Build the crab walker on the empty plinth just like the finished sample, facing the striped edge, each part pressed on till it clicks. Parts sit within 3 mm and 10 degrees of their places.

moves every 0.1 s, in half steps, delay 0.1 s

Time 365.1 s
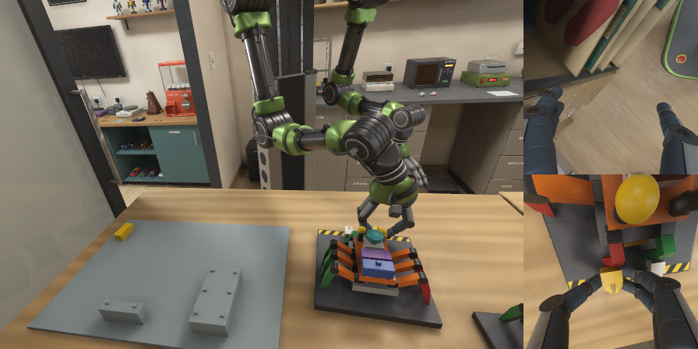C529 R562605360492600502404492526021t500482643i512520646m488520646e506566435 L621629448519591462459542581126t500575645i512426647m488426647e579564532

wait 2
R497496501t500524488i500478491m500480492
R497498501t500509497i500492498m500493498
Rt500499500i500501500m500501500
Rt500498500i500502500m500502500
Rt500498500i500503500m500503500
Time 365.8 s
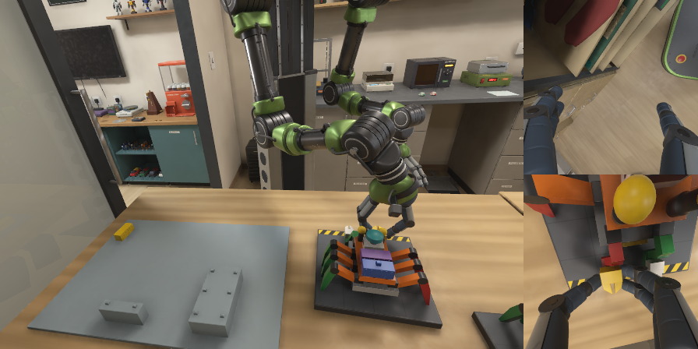C529 R562605360492600502404492526023t500481644i512521646m488521646e506566435 L621629448519591462459542581126t500575645i512426647m488426647e579564532

hold
R499494502m500501500
R499486502
R499476502t500501499
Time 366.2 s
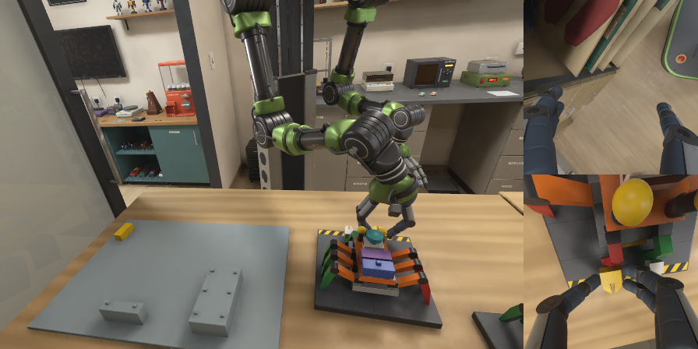C529 R562605359492600502404492526028t500478644i512523647m488524646e506566435 L621629448519591462460542581126t500575645i512426647m488426647e579564532

R495464502500496500500t500497501m500501500
R467452506498482499500t500500501i500497500m500498500
R437444510494464498500t500505499i500494498m500495499
R407452515483450493500t500512497i500490497m500491498
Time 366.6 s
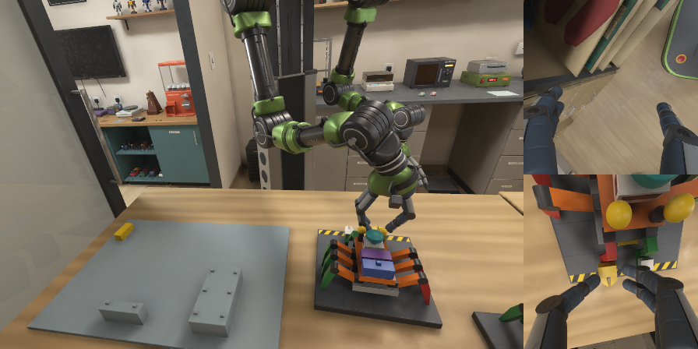C529 R560599360492600501403492522028t500477645i512522646m488523646e506566435 L621629448519591462459542581126t500575645i512426647m488426647e579564532

R390466518472440490500t500498501i500502500m500501501
R382482521457436488500
R384490522447438491500i500506502
R387494521441440496500t500496501
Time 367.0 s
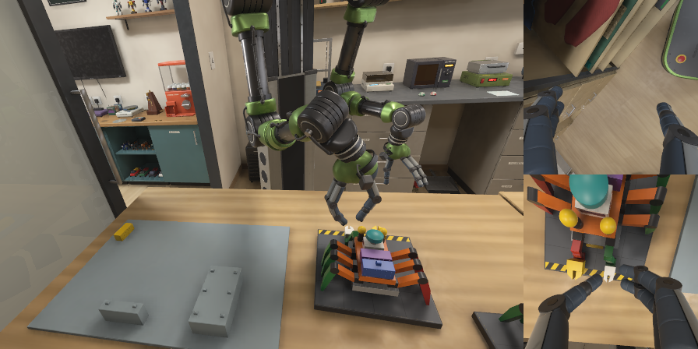C529 R543594362500599484400498491026t500478645i512521646m488522646e499568443 L621629448519591462460542581126t500575645i512426647m488426647e579564532

R388496522439442505500
R388498522439442515500
R387498521441444525500
R385500520448444536500
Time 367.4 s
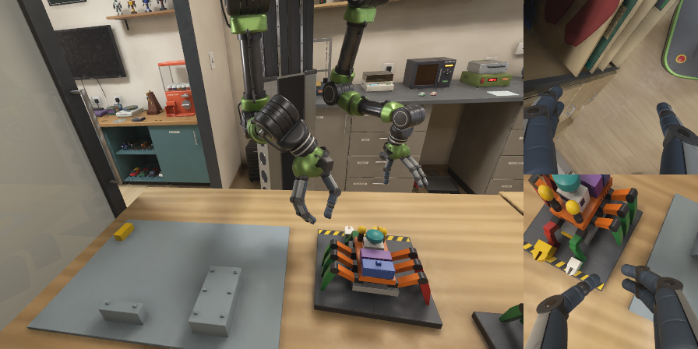C529 R526593364508589454408488462030t500476645i512523647m488523647e493569462 L621629448519591462460542581126t500575645i512426647m488426647e579564532

R381500519454446546500
R380500521466448555500
R378500520473450563500
R377500517484452567500
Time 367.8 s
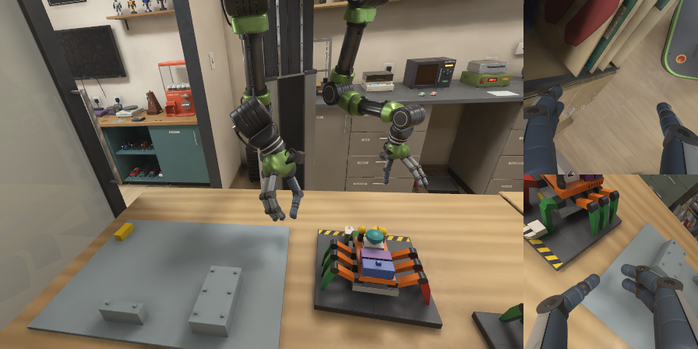C529 R507593367505576435429457444030t500476645i512523647m488523647e495567475 L621629448519591462460542581126t500575645i512426647m488426647e579564532

R377500517492454570500
R378500515500456572500
R378500515504456573500
R376500515510456574500
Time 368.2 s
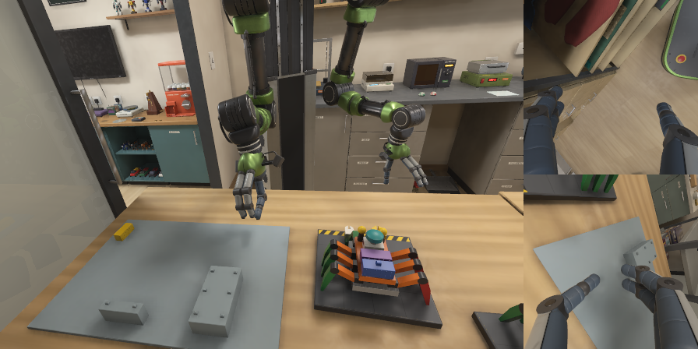C529 R488593369495572431465434433030t500476645i512523647m488523647e498566477 L621629448519591462460542581126t500575645i512426647m488426647e579564532

R376500515514456574500
R376500515518456571500
R376498515522456570500
R374498514527456568500
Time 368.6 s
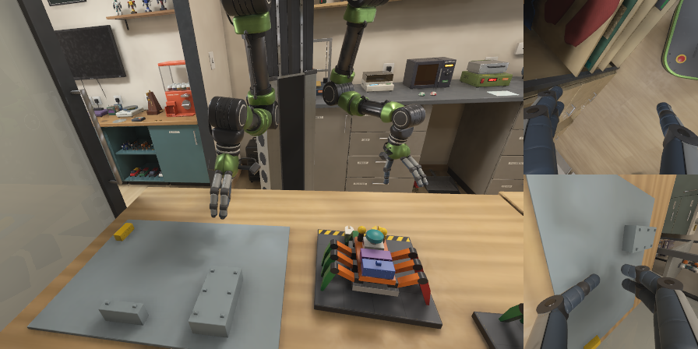C529 R469593372484573433508434426030t500476645i512523647m488523647e499566476 L621629448519591462460542581126t500575645i512426647m488426647e579564532

R374498514532456563500
R373498513538454560500
R373498513544452554500
R373498511551450544500
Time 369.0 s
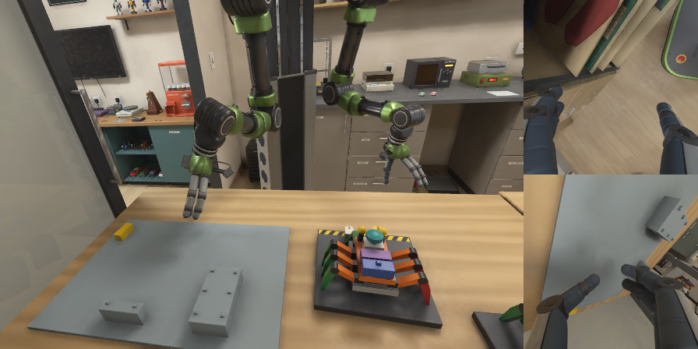C529 R449593374475577441547456423030t500476645i512523647m488523647e500567472 L621629448519591462460542581126t500575645i512426647m488426647e579564532

R376498510558450533500
R379496509561448520500
R381496508564446508500
R384496507564444493500
